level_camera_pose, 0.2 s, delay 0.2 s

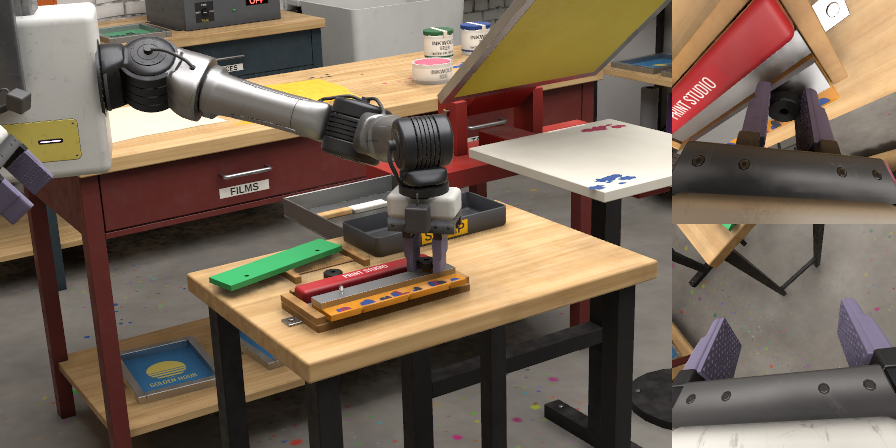R -435 410 1431, 63 77 5, -2 9 -100, 94. L 97 556 1490, 0 100 1, 95 0 -32, 27. Camera 608, -2 32 95, 100 6 0
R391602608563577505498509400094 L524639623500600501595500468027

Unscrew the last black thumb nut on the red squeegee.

L524639622501600500597499477042
